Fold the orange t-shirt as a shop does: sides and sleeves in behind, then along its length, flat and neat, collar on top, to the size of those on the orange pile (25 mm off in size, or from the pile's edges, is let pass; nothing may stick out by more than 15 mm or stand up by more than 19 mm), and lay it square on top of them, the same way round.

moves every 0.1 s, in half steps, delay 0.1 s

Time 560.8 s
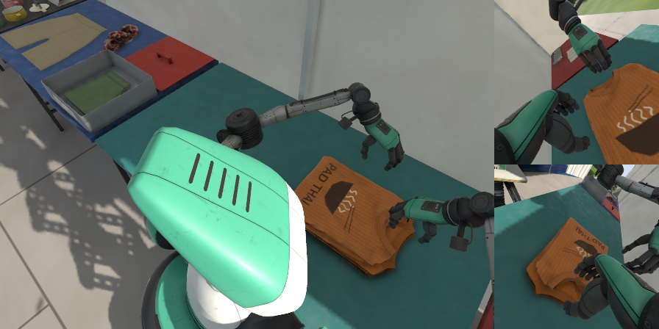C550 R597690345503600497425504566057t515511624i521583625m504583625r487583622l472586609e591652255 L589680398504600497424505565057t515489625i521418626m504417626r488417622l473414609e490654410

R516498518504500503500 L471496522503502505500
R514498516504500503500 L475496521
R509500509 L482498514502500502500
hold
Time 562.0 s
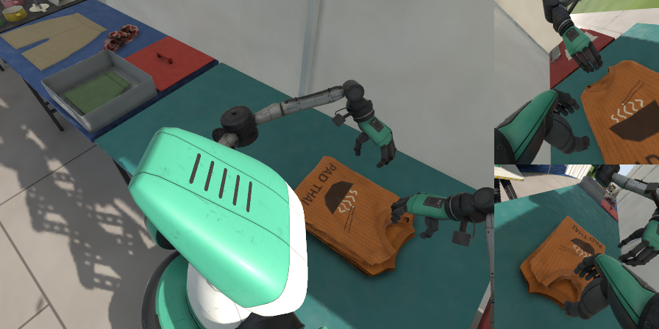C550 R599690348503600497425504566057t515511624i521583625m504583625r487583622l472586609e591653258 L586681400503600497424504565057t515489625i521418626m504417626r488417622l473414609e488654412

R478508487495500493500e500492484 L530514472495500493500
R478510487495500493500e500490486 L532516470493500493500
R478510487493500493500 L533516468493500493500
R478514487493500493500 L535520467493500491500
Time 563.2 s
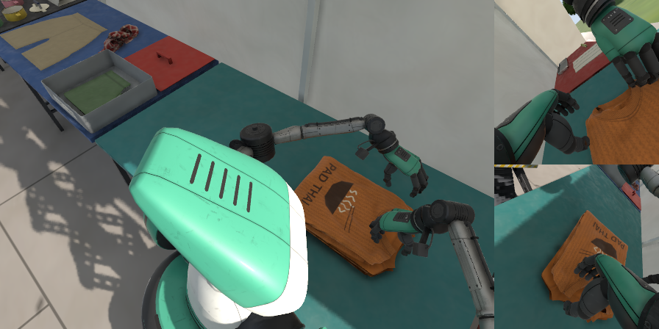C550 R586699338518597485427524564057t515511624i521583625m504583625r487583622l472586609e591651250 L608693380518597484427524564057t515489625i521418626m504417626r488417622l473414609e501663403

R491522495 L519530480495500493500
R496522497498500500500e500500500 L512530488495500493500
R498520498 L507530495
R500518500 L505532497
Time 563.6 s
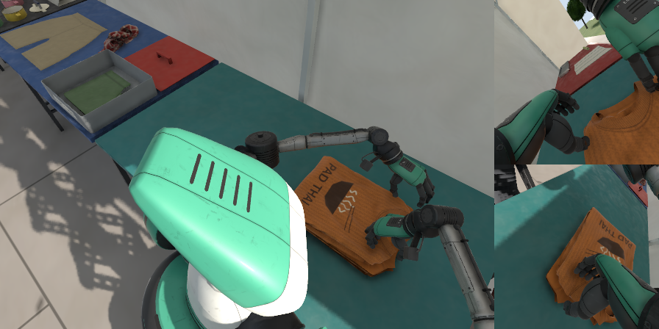C550 R584703337520596482427527563057t515511624i521583625m504583625r487583622l472586609e591652249 L613699375522596480428529563057t515489625i521418626m504417626r488417622l473414609e503668399

R498518500 L503530496
R500516500 L500528498
R498510500 L498518500
hold
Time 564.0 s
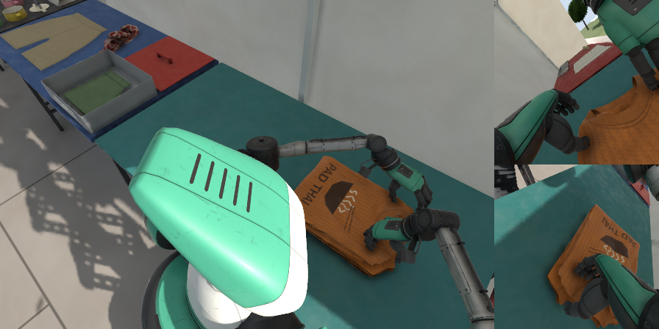C550 R584707337520596482427527563057t515511624i521583625m504583625r487583622l472586609e591653249 L614706374523595480428530563057t515489625i521418626m504417626r488417622l473414609e504671398

hold
hold
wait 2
R500500498 Lt500501500
R502504498 L500502498
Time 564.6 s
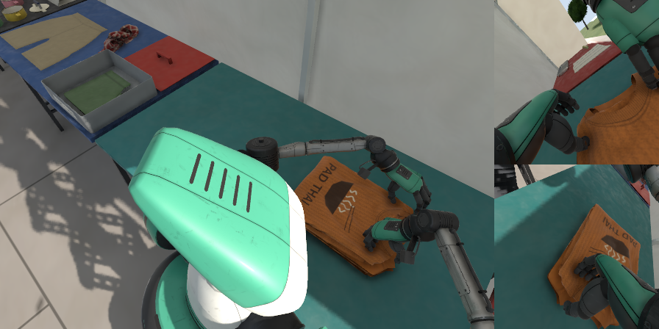C550 R584707337520596482427527563057t515511624i521583625m504583625r487583622l472586609e591653249 L613707374523595480428530563057t515489624i521418626m504417626r488417622l473414609e504671398

R502506498
R502506498 L500504498
R500504498498500498500
R500504498i500500501 L502504500
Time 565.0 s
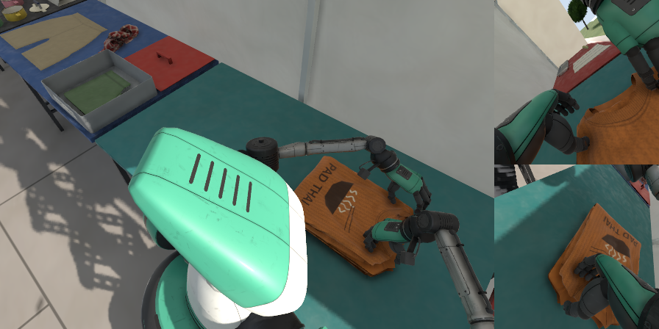C550 R584708337520596482427527563057t515511624i521583625m504583625r487583622l472586609e591654249 L613707374523595480428530563057t515489624i521418626m504417626r488417622l473414609e504671398

Rm500500501
R502504498i501500501
L500504498
R502506498
Rm499500500
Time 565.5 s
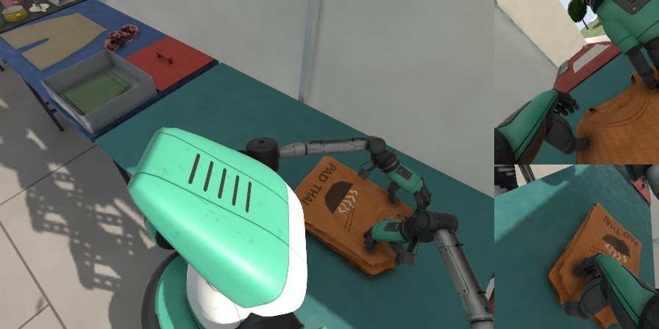C550 R584708337521596482428527563057t515511624i521583626m504583626r487583622l472586609e591654249 L613707374523595480428530563057t515490624i521418626m504417626r488417622l473414609e504671398

L502504500
R500504498
L502506500t501500500
R499506496i501500500
L502504502
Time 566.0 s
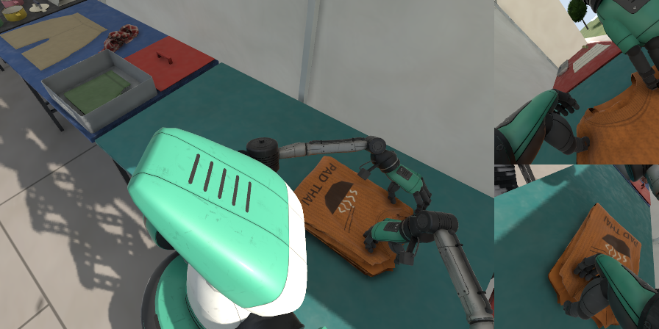C550 R584708337521596482428527563057t515511624i521583626m503583626r487583622l472586609e591654249 L614707374523595480428530563057t515490624i521418626m504417626r488417622l473414609e504671398

R497504494i501500499
R497504494m501500500
R497506494 L502506502t499500500
R497506494i500502500
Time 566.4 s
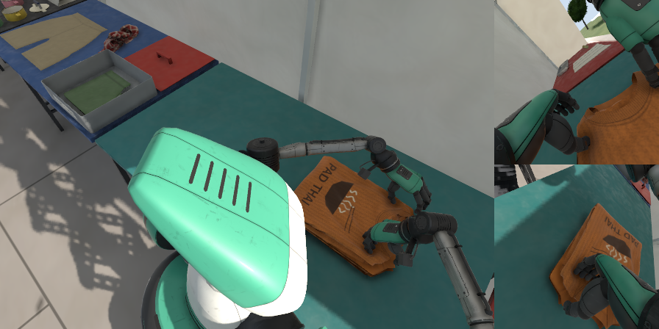C550 R584708336521596482428527563056t515511624i521582625m503582625r487583622l472586609e591654248 L614707375522595480428530563057t516489624i521418626m504417626r488417622l473414609e504671398

R495504493 L502504502
R495504493m501501500 L504504503
R495506493i501502501 Lt498501500
R495506493 L504506503t497501500
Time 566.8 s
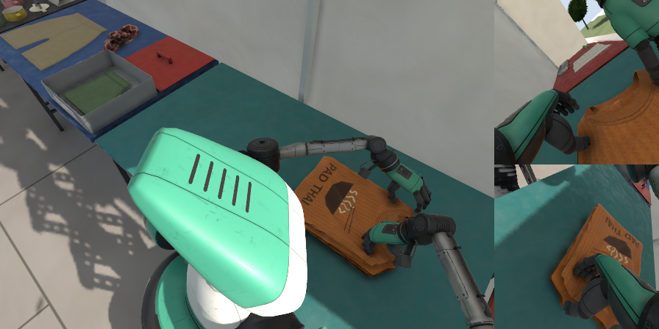C550 R583709335521596482428528563056t515511624i520582625m504582625r487583622l472586609e591654248 L614707375522595480428530562056t517489624i521418626m504417626r488417622l473414609e504671397

R495506493m500502500 L501506504
R495506493i501503500 L501504504t496501500
R495506493
R495506493i502503500 L503506505
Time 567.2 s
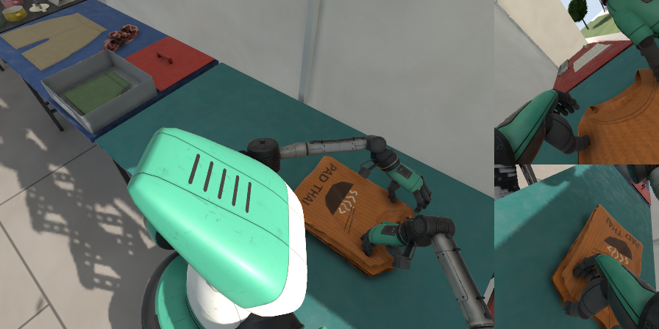C550 R582709334521596483428527564056t515511624i520582625m504583625r487583622l472586609e590654247 L614707376522595480428530562056t517488624i521418626m504417626r488417622l473414609e505671397

R495506493m500502501 Lt495502500
R495506493i502503501
R495506493i502503501 L501504504t495503500
L501506504t495503500
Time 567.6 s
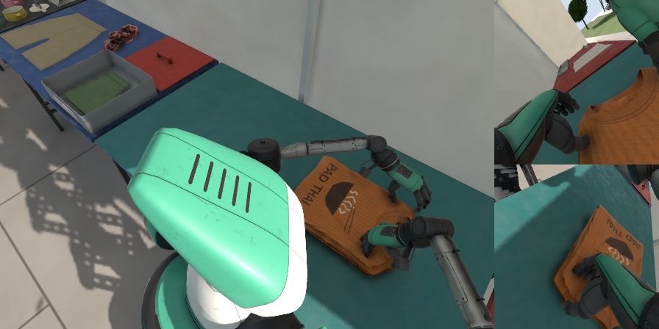C550 R581709334521596483428527564057t515511624i521582625m504583625r487583622l472586609e590654246 L614707376522595480428530562055t516488624i521418626m504417626r488417622l473414609e505671397

Ri502503500 Lt495504500
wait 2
R497498495498498502500 L501492504t495504500
R497490495i502503500 L501478504t494505500
R498482498499498504500i502503500m501501500 L501466504502500500500
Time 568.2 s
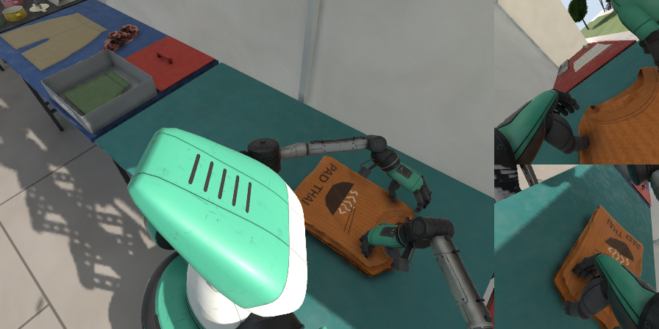C550 R581708333521596483428527564057t515511624i521583626m504583625r487583622l472586609e590654246 L614707376522595480428530562056t515488625i521418626m504417626r488417622l473414609e505671397

R498476500m501500500 L498462502504500501500
R500474500501500504500i499500500m500499500 L493458505506500503500t503499500
R500474500i499498500 L486458510505500505500t504497500
R506476503501500504500i498498500 L477458519505500507500t504497500
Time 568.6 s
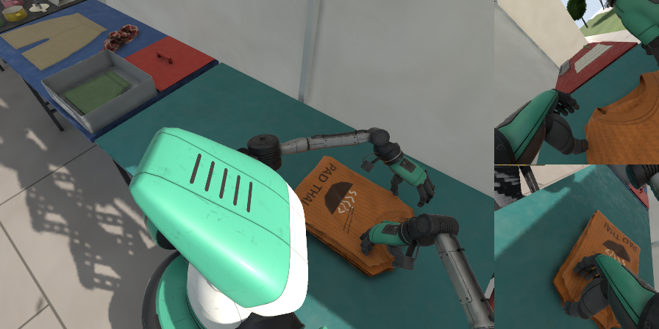C550 R581704333519597483427525563059t515511624i523586626m505584626r487583622l472586609e590653245 L614700377522596482428528563060t510492625i521418626m504417626r488417622l473414609e505667398

R511476506503498505500i499498500 L468460528507500509500
R519478511503500505500 L459460537507500509500
R526480514503500505500 L454462542507500509500e470470528
R532482519503500505500 L450470543507500509500
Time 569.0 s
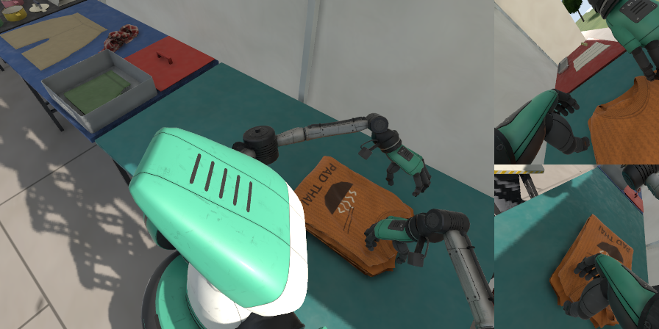C550 R583699334516598485426522563057t515511624i521583626m504583626r487583622l472586609e590652246 L608692382516598487426521564057t514490625i521418626m504417626r488417622l473414609e502663402

R533484521504500503500 L450478541507500509500t501500500
R531490521504500503500 L450488539507500509500
R531492521504500503500e501494522 L450490539505500507500
R529494520503500505500 L450492539503500506500
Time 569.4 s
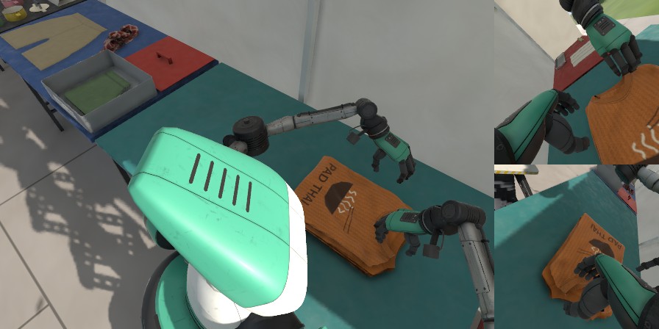C550 R589696338513598487425518564057t515511624i521583626m504583626r487583622l472586609e591652250 L598687391511599492425513565057t515490625i521418626m504417626r488417622l473414609e495659408

R529494522 L450492537503500506500
R527498522502500502500 L450494537503500506500
R527498522504500503500 L450496537505500505500
R525498522 L450496537503502505500
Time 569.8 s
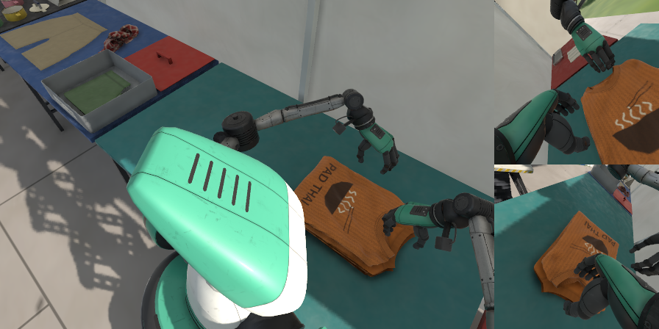C550 R595695343511599489425515564057t515511624i521583626m504583626r487583622l472586609e591652255 L588686399507600495424509565057t515490625i521418626m504417626r488417622l473414609e487658412

R523498521 L451496534503502505500e463492517
R521498521502500500500 L453496532503500505500
R520498519502500502500 L455498532503500505500
R520498519502500502500 L460498529503500505500
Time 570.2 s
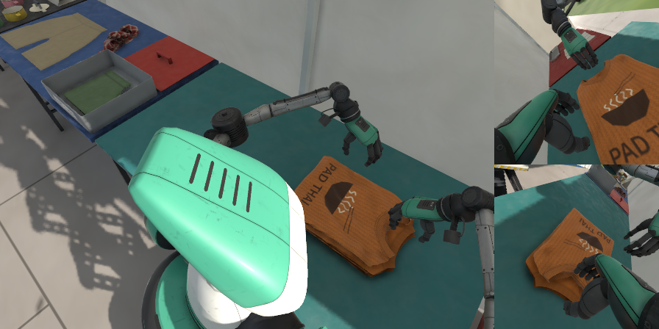C550 R600695348509599490424513564057t515511624i521583626m504583626r487583622l472586609e591653261 L578685407504600498425505566057t515490625i521418626m504417626r488417622l473414609e479657415

R518500517 L462500527503500505500
R516500516502500500500 L466500524
R512498512e498494518 L471498520501500504500
R507498507502500500500e499492510 L482500512
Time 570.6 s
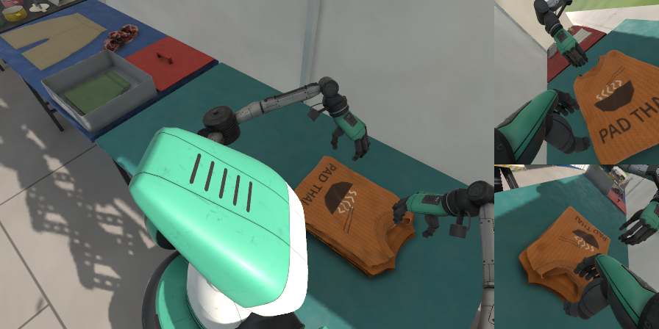C550 R604695351508599491424512564057t515511624i521583626m504583626r487583622l472586609e590653266 L570685413502600500424502566057t515490625i521418626m504417626r488417622l473414609e473657417

hold
hold
R500500500
L500498500
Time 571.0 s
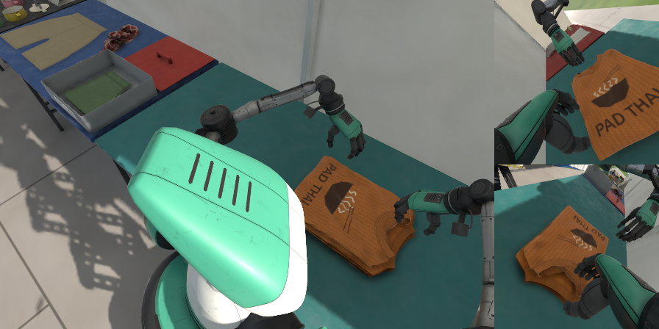C550 R605695352508599492424511564057t515511624i521583626m504583626r487583622l472586609e590652267 L568685414500600500425500566057t515490625i521418626m504417626r488417622l473414609e472657417

hold
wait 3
R498500498500498500500
R495500493500494500500
R493500491498492498500
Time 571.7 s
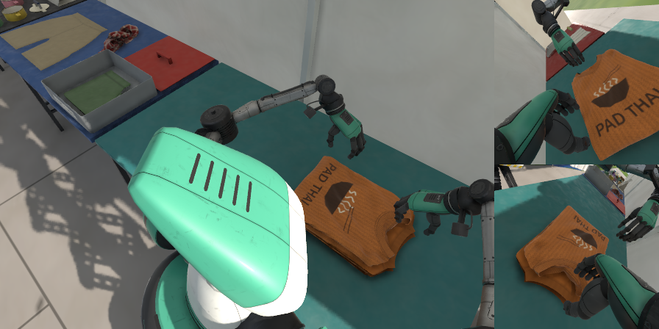C550 R605695352508599492424511564057t515511624i521583626m504583626r487583622l472586609e590652267 L568685414500600500424500566057t515490625i521418626m504417626r488417622l473414609e472657417

R493502489498490498500
R493504489498488498500
R494506487498488498500
R491508489499486496500
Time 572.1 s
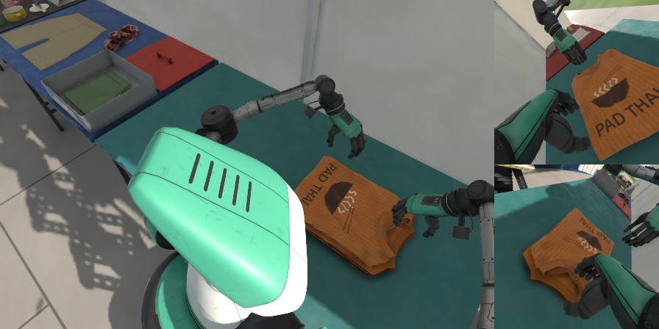C550 R603696350510599492419513558057t515511624i521583626m504583626r487583622l472586609e590652266 L568685414500600500424500566057t515490625i521418626m504417626r488417622l473414609e472657417

R491510489499486496500
R491512491498486498500
R493512491498484498500
R493514493498484498500
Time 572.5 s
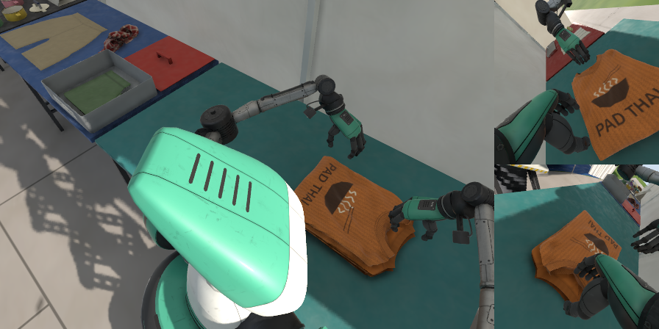C550 R602698348513599492414515550057t515511624i521583626m504583626r487583622l472586609e590653265 L568685414500600500424500566057t515490625i521418626m504417626r488417622l473414609e472657417

R493516493499484496500
R493518495499486496500
R493520495497486495500
R494522497497486495500
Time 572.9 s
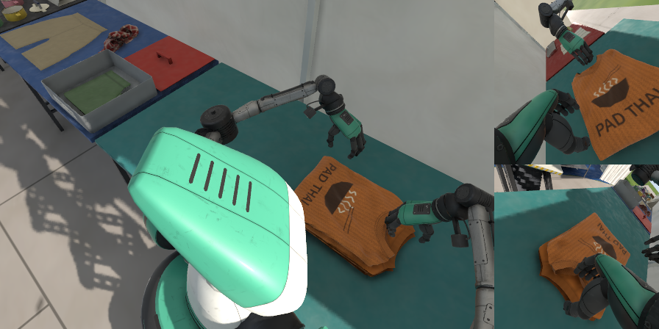C550 R601701347516598493410518540057t515511624i521583626m504583626r487583622l472586609e590654266 L568685414500600500424500566057t515490625i521418626m504417626r488417622l473414609e472657417

R494524497499488496500
R498526500498492498500
R500526500500494498500
R500524500
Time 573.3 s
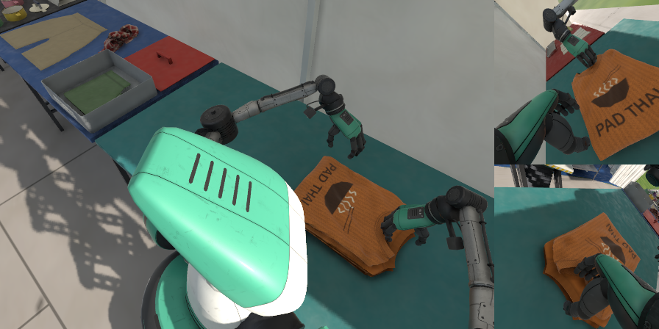C550 R600707347519598493408521532057t515511624i521583626m504583626r487583622l472586609e590656267 L568685414500600500424500566057t515490625i521418626m504417626r488417622l473414609e472657417

R498522498e501502496
R498514498
R500506500
Rr500501500
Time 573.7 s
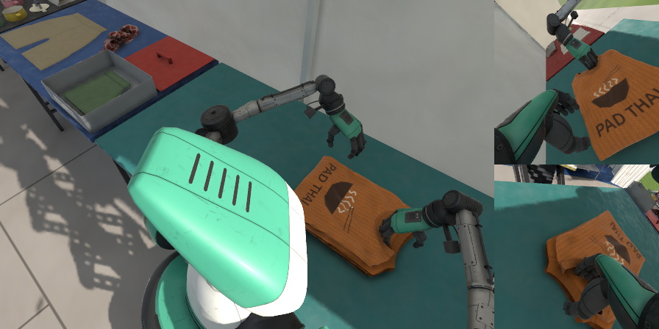C550 R600710346520598494407521532057t515511624i521583626m504583626r488583622l472586609e590657266 L568685414500600500424500566057t515490625i521418626m504417626r488417622l473414609e472657417

hold
Rr500502500
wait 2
Rm500499499
R502502498r499502500
R505502497
R505500497
R505500497i500499500m500501501
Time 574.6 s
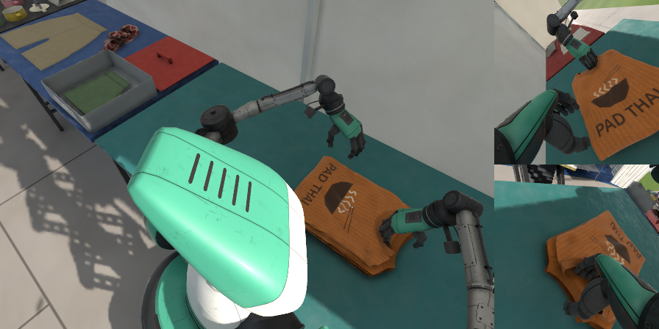C550 R601710346519598494407520532057t515511624i521584626m504582625r487584621l472586609e590657266 L568685414500600500424500566057t515490625i521418626m504417626r488417622l473414609e472657417

R507502495
R507502495
R507500495i500498499r500499500
R507500495
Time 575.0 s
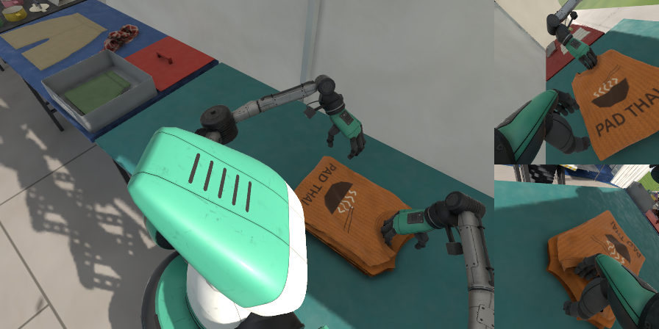C550 R602710346519598494407520532058t515511624i521584625m504583625r487585621l472586609e590657266 L568685414500600500424500566057t515490625i521418626m504417626r488417622l473414609e472657417

R507502495
R507500495
R507500495i500501501m500499500
R507502495
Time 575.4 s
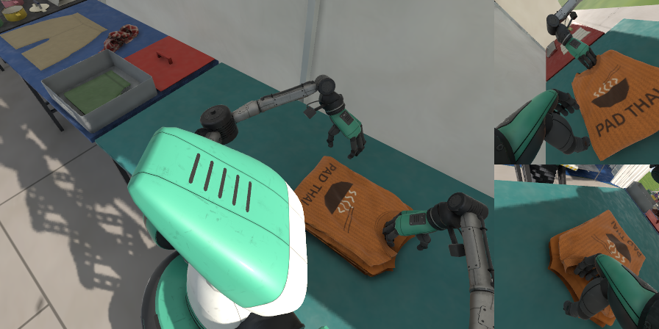C550 R603711345519598494407520532057t515511624i521582625m504584625r487584621l472586609e590657265 L568685414500600500424500566057t515490625i521418626m504417626r488417622l473414609e472657417

R505502497
R505502497
R507502495498500500500
Ri501498500
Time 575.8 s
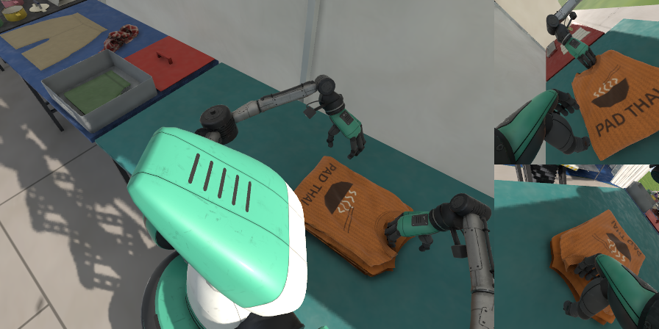C550 R604710344519598494407520532058t515511624i520584625m504583626r487584621l472586609e590657265 L567685414500600500424500566057t515490625i521418626m504417626r488417622l473414609e472657417

R505502497
R505500497
Ri501497500
hold
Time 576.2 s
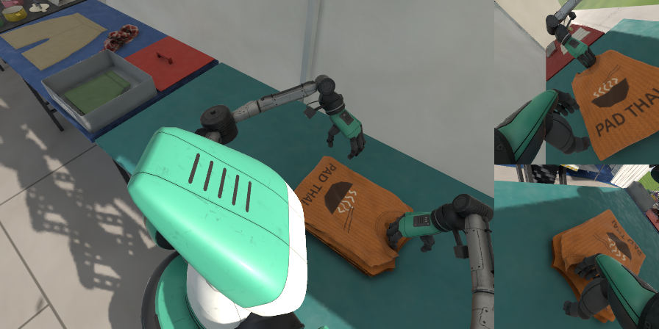C550 R605711343519598493407520532057t515511624i521584625m504583626r487584621l472586609e590657265 L568685414500600500424500566057t515490625i521418626m504417626r488417622l473414609e472657417

Ri500498500
hold
hold
hold
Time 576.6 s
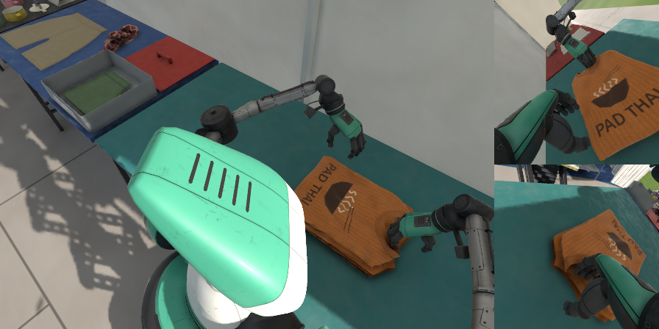C550 R605711343519598493407521532057t515511624i522583625m504583626r487584621l472586609e590657265 L568685414500600500424500566057t515490625i521418626m504417626r488417622l473414609e472657417

hold
Ri499499500
hold
hold
hold
hold
hold
hold
Ri501500500
hold
hold
Ri500501500
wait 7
Ri500501500
hold
R500494500
R500480500
R502468500
R502462502502504500500
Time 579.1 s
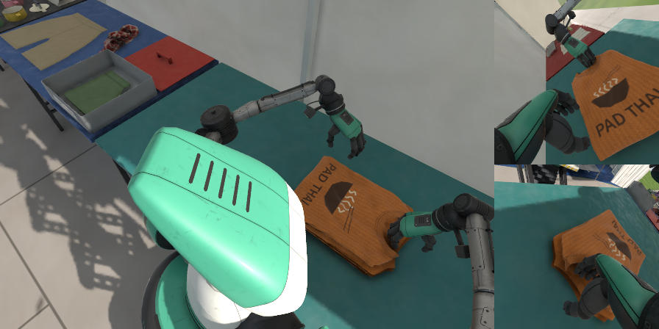C550 R605709343519598493407521532057t515511624i521583625m504583626r487584621l472586609e590656265 L568685414500600500424500566057t515490625i521418626m504417626r488417622l473414609e472657417

R501466504502508502500
R501468506501514504500
R503472508501516504500
R503472510503520505500
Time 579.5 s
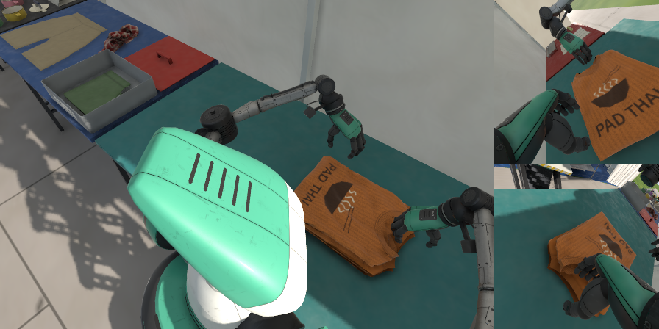C550 R606702344518598493409519537057t515511624i521583625m504583626r487584621l472586609e590654265 L568685414500600500424500566057t515490625i521418626m504417626r488417622l473414609e472657417

R500474512503520505500
R500476514503520505500
R500480516503520505500
R501484518503520505500
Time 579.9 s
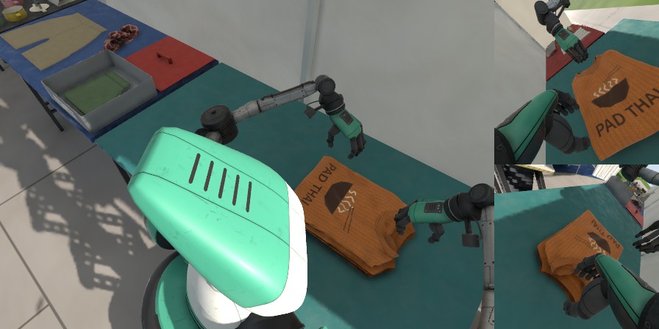C550 R606697346514599493414515549057t515511624i521583625m504583626r487584621l472586609e590653265 L568685414500600500424500566057t515490625i521418626m504417626r488417622l473414609e472657417

R499486518503518505500
R499490518504516503500e500492502
R498494516502514502500
R498496514502512502500
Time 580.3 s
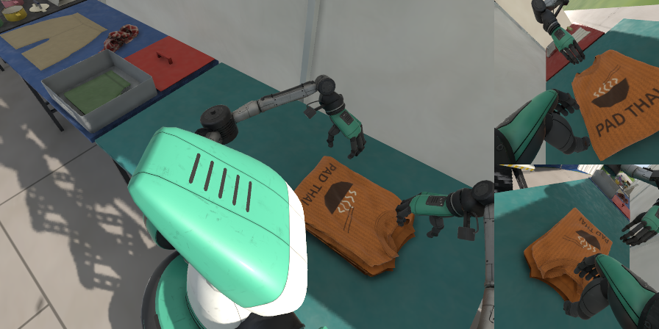C550 R606694350510599493421512560057t515511624i521583625m504583626r487584621l472586609e590652266 L568685414500600500424500566057t515490625i521418626m504417626r488417622l473414609e472657417

R499498510502510502500
hold
hold
R500500500
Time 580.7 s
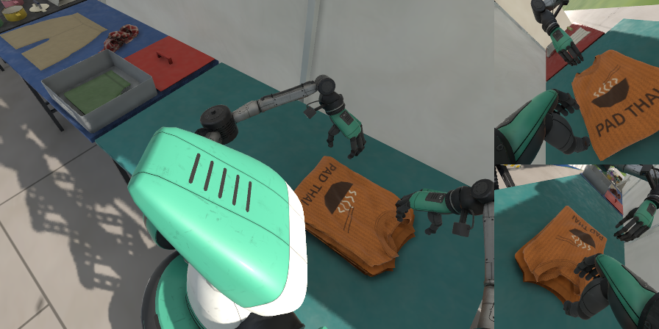C550 R605694352508599493425510565057t515511624i521583625m504583626r487584621l472586609e590652266 L568685414500600500424500566057t515490625i521418626m504417626r488417622l473414609e472657417

hold
L498500498
L493504493
L488508486
L482514483
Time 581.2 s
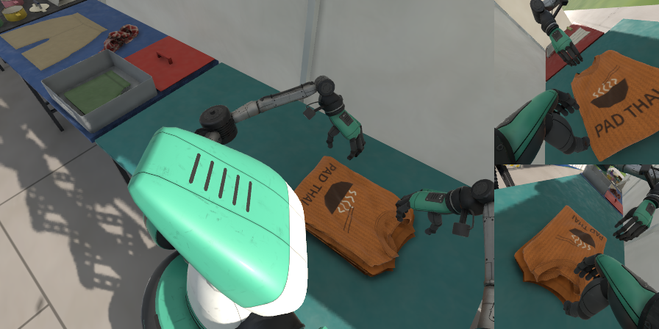C550 R605694353508599493425510565057t515511624i521583625m504583626r487584621l472586609e590652267 L567685413500600500424500566057t515490625i521418626m504417626r488417622l473414609e471657418

L479516479
L477522479
L479524477
L479528479
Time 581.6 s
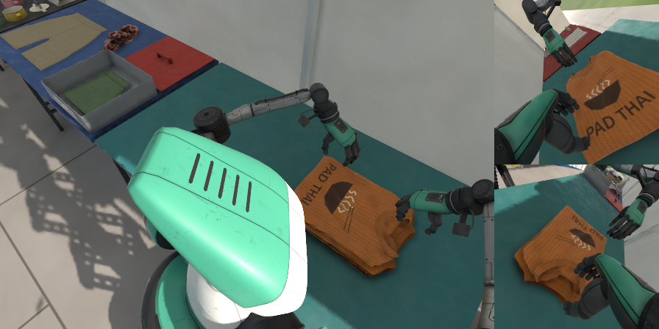C550 R605694353508599493425510565057t515511624i521583625m504583626r487584621l472586609e590652267 L563689409500600500424500566057t515490625i521418626m504417626r488417622l473414609e466659418

L479530479
L480534481
L482534481
L486536484e480504501
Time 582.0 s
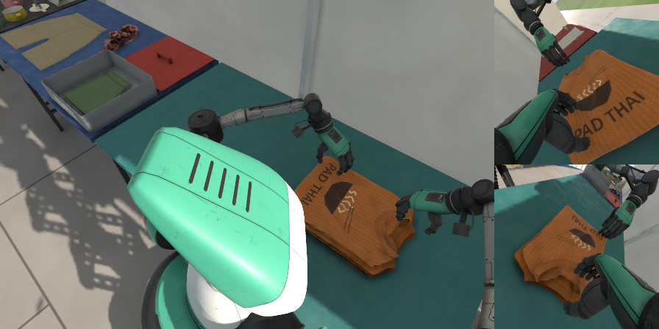C550 R605694353508599493425510565057t515511624i521583625m504583626r487584621l472586609e590652267 L559696405500600500424500566057t515490625i521418626m504417626r488417622l473414609e461661419

L488536488
L493534493
L496532497
L498528500
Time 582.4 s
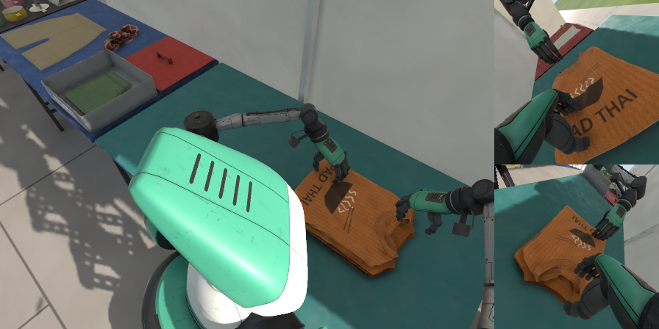C550 R605694353508599493425510565057t515511624i521583625m504583626r487584621l472586609e590652267 L557703403500600500424500566057t515490625i521418626m504417626r488417622l473414609e457663419

L498524500
L500514500
hold
hold
